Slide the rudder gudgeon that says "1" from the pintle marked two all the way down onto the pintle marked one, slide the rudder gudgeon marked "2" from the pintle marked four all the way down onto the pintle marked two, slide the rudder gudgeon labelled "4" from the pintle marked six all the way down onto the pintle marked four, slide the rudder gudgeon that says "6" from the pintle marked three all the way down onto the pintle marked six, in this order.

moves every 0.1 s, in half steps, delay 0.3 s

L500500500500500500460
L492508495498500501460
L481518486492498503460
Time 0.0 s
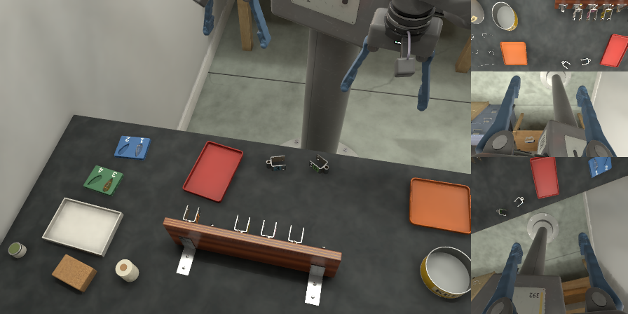C558 R486652422500600500408500539124e418605467 L556648371500600500408500539124e630614349

L463538471486496504500
L444556457478494507500
L428572446473492510460
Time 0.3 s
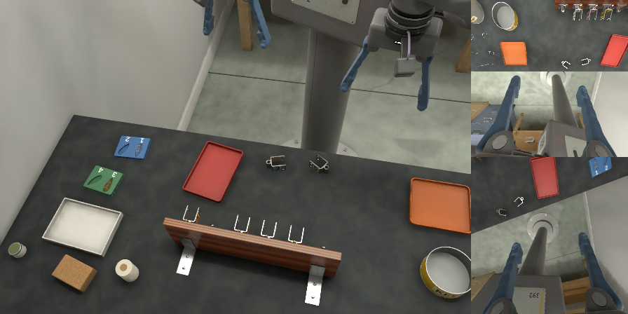C558 R486652422500600500408500539124e418605467 L556649371500600500408500539124e630614349

L418580438470490512460
L413586434467490511473
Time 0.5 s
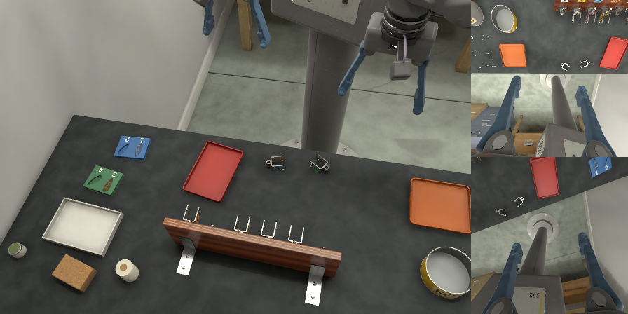C558 R486652422500600500408500539124e418605467 L554651369499600497408500538113e629614349

L410588432465490512500
L411586433465490512500
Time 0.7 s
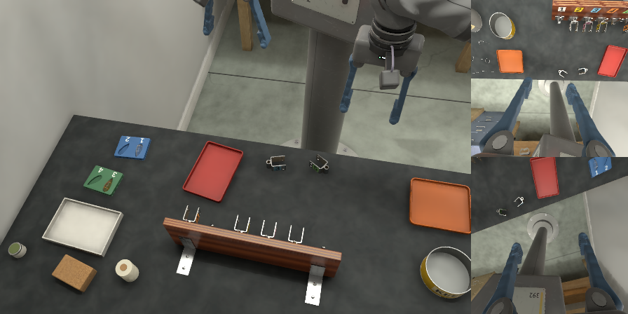C558 R486652422500600500408500539124e418605467 L548656365498600491407501536073e626616347

L415582436464490513500
L425576441462490515500
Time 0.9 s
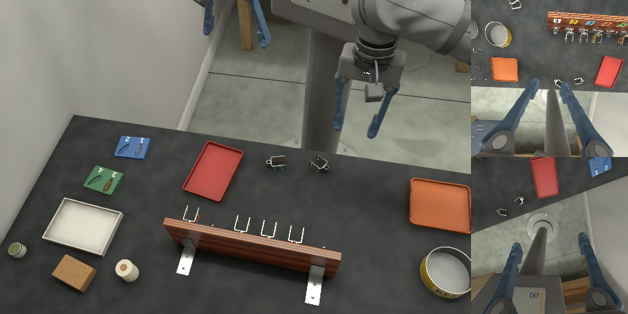C558 R486652422500600500408500539124e418604467 L542662360495598483406502533046e622618345

L433572446462490515500
L440576446468492513500e451528490
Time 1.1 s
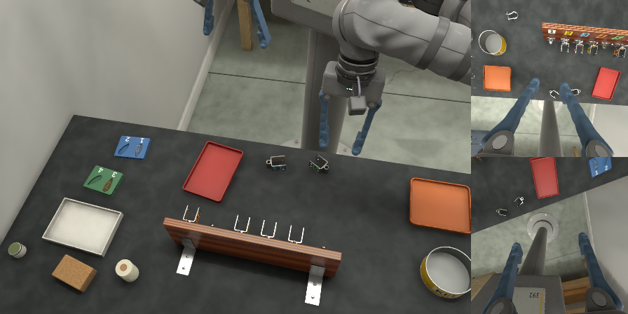C558 R486652422500600500408500539124e418604467 L535669355494596474405502531046e616620343

L442588442e457524492
L448600440e465528494
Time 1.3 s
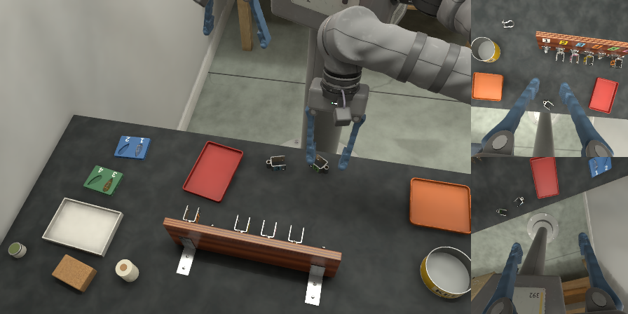C558 R486652422500600500408500539124e418604467 L529675350492593464404502528046e611623342

L458604441
L469594451
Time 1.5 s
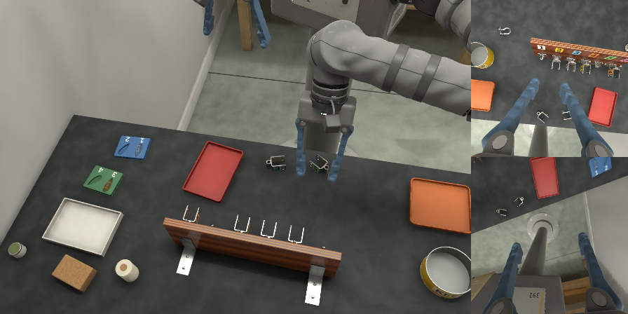C558 R486652422500600500408500539124e418604467 L524681346490589456403501525046e607625341

L481576462
L490550476e496518498
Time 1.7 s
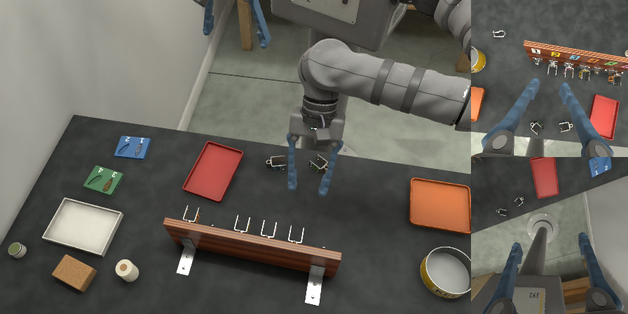C558 R486652422500600500408500539124e418604467 L519688341489587452403501524046e604627340

hold
hold
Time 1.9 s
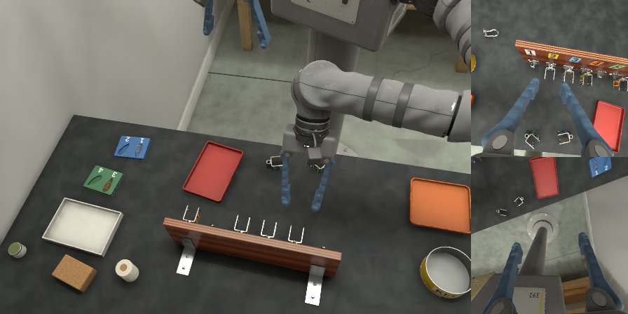C558 R486652422500600500408500539124e418604467 L517696337489587452403501524046e602630340

hold
hold
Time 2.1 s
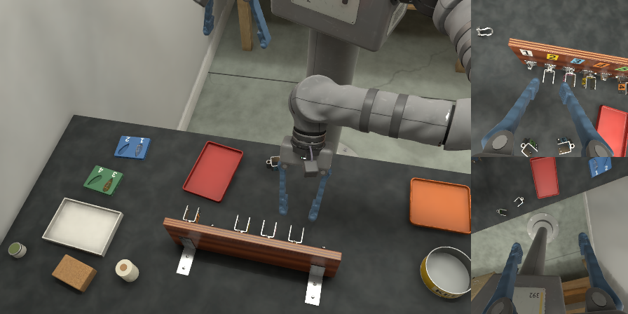C558 R486652422500600500408500539124e418604467 L515701335488587452403500524046e601632340

L501504497
L501518490
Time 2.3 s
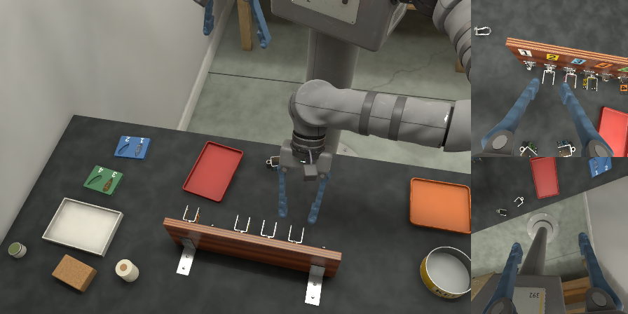C558 R486652422500600500408500539124e418605467 L515702334488587451403500524046e601632340

L499536479
L497552469
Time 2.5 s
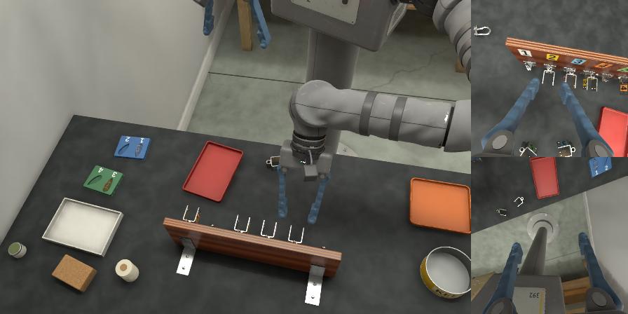C558 R486652422500600500408500539124e418605467 L515703334488587451403500524046e601632340

L495562463
L494560464
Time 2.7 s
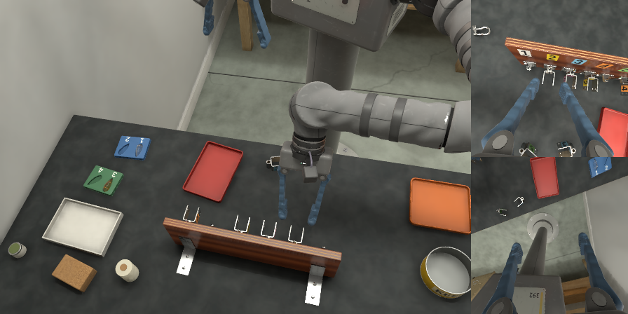C558 R486652422500600500408500539124e418605467 L515704333488587452403500524046e601632340

L495552470
L495534482
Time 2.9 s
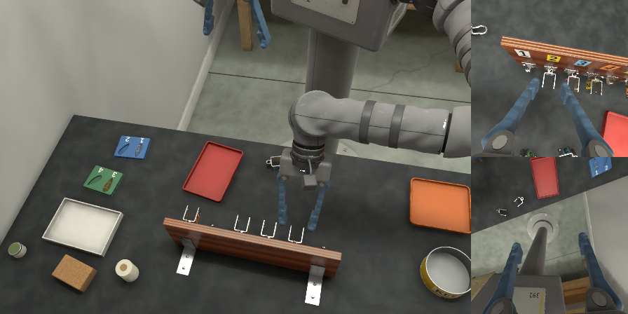C558 R486652422500600500408500539124e418605467 L515708331488587452403500524046e602634340

hold
hold
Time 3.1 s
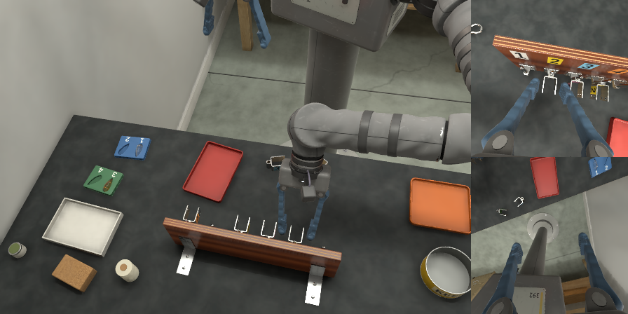C558 R486652422500600500408500539124e418605467 L514713328488587452403500524046e601637340

L499502498500500500460
L502500499500498500460
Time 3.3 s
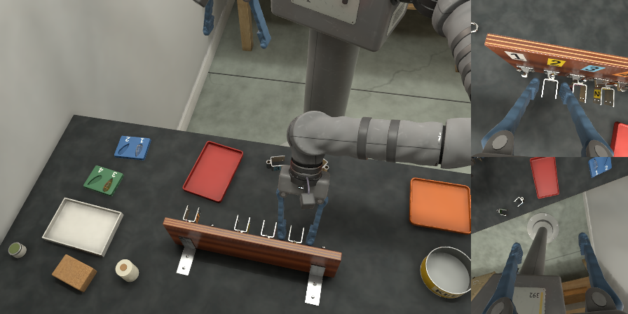C558 R486652422500600500408500539124e418605467 L514715326488587452403500524046e601639340

L500500500500498500460
hold
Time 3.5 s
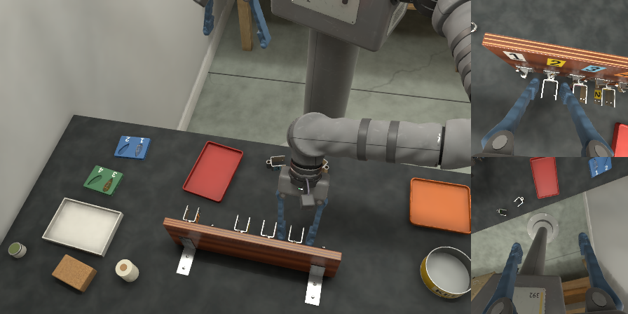C558 R486652422500600500408500539124e418605467 L514716326488587452403500524046e601640340

L500500500500500500463
hold
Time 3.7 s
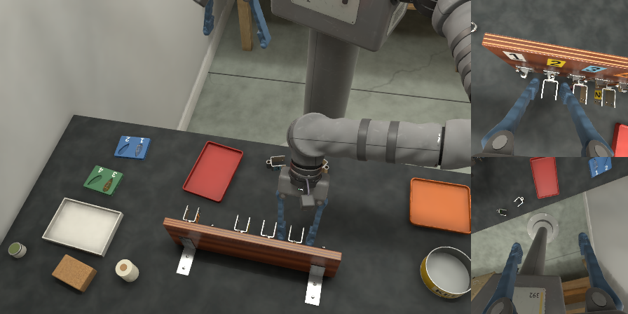C558 R486652422500600500408500539124e418605467 L514716326488587452403500524045e601640340

L500496500
L500486500
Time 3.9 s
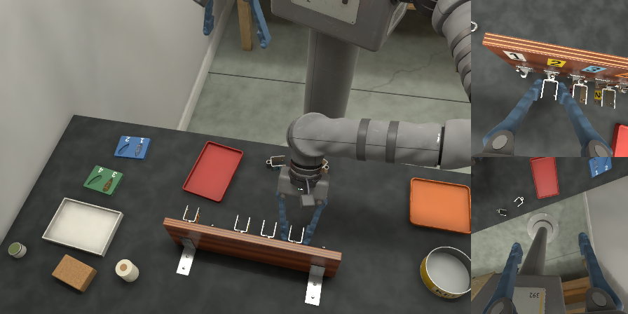C558 R486652422500600500408500539124e418605467 L514716326488587451403500523029e601640340

L500470500
L500448500
L500432500
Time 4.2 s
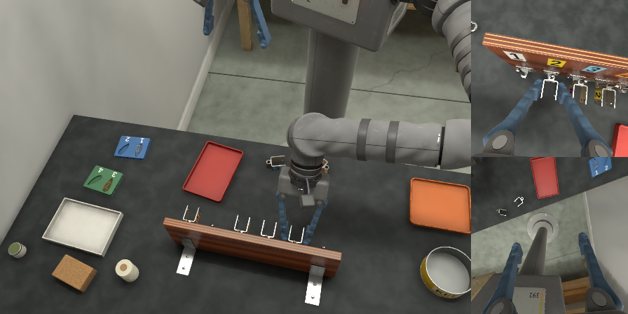C558 R486652422500600500408500539124e418605467 L514716326488587452403500523028e601640340

L500426500
L502434499
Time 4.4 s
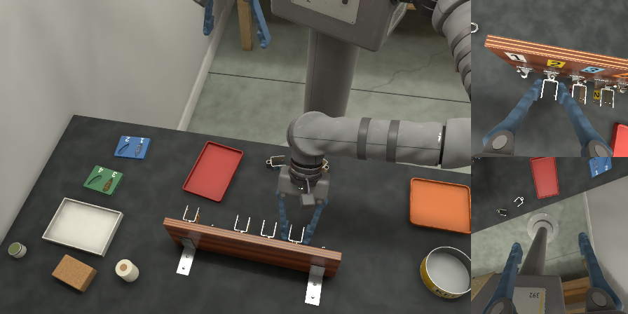C558 R486652422500600500408500539124e418605467 L514714326488587451403500523028e601639340

L516452495
L532470491
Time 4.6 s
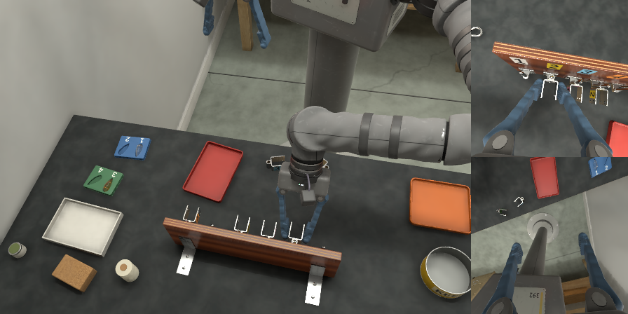C558 R486652422500600500408500539124e418605467 L514710326488587452403500524028e602636340

L560490486
L576502483
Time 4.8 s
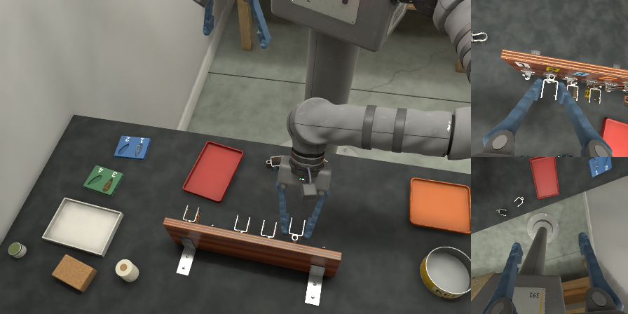C558 R486652422500600500408500539124e418605467 L514704326488587452403500524028e602633340

L576514483502500499500
L561518485
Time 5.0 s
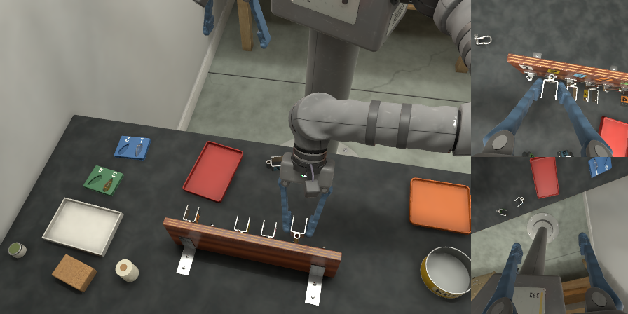C558 R486652422500600500408500539124e418605467 L516701326488587452403500523028e604631340

L537516491
L518510495
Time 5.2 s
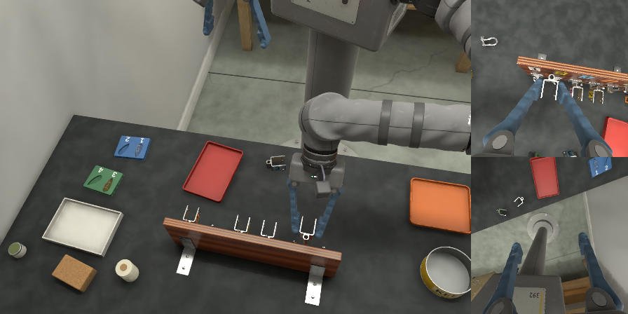C558 R486652422500600500408500539124e418605467 L521701324488587452403500524028e610631341

hold
hold
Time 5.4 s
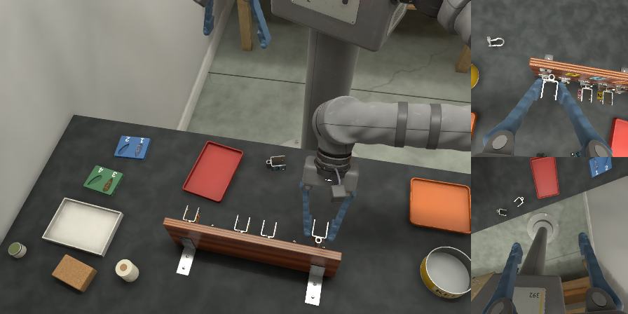C558 R486652422500600500408500539124e418605467 L527702323488587452403500524028e616632342

hold
L500506500
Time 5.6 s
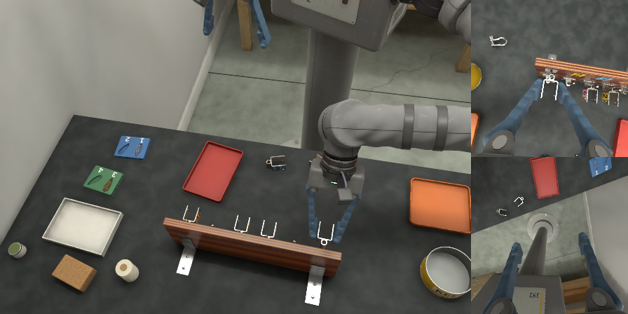C558 R486652422500600500408500539124e418605467 L529703323488587452403500524028e618632342

L500512500
L500518500
L500520500
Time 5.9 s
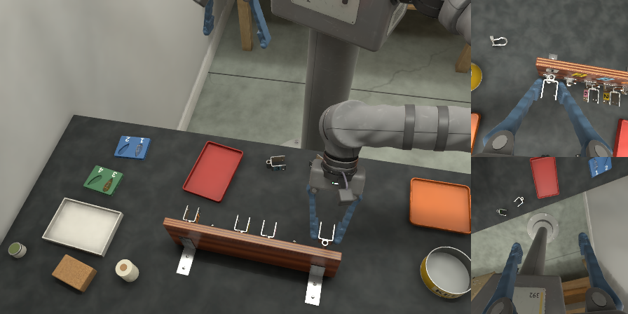C558 R486652422500600500408500539124e418605467 L529703322489587452403500524028e618632342

L501528502
L500534500
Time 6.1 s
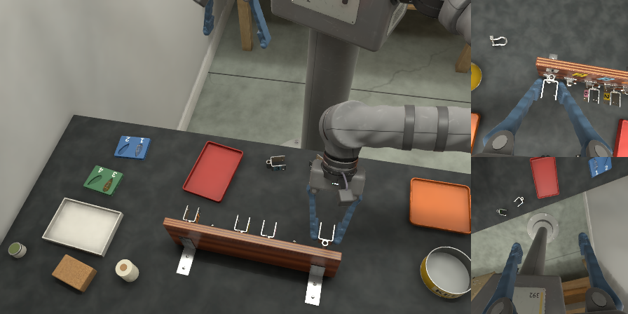C558 R486652422500600500408500539124e418605467 L529704322489587452403500524028e618633342

L500542500
L500542500
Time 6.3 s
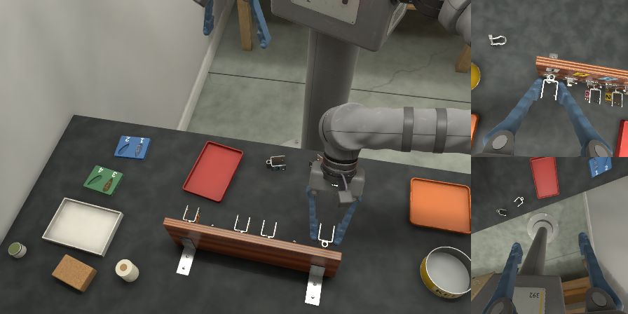C558 R486652422500600500408500539124e418605467 L529705322489587452403500524028e618633342

L500540500
L500534500
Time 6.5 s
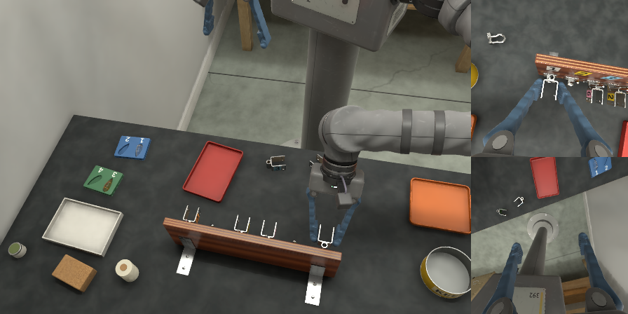C558 R486652422500600500408500539124e418605467 L529708323489587452403500524028e618635342

L500526500
L500520500
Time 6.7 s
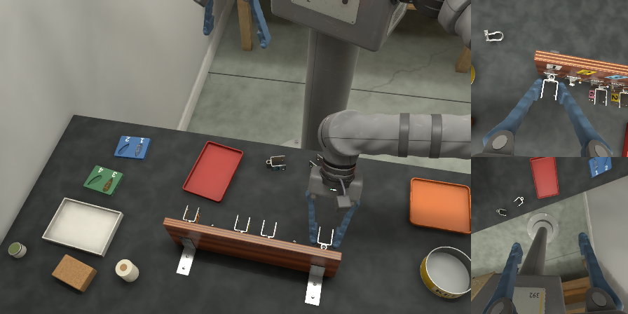C558 R486652422500600500408500539124e418605467 L529711323489587452403500524028e617636342

L500512500
L500506500
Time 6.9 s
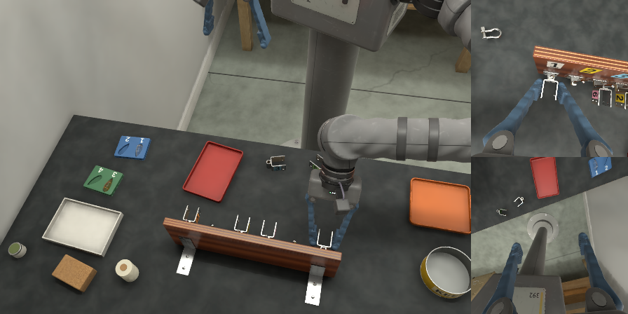C558 R486652422500600500408500539124e418605467 L529714323489587452403500524028e617638342

hold
hold
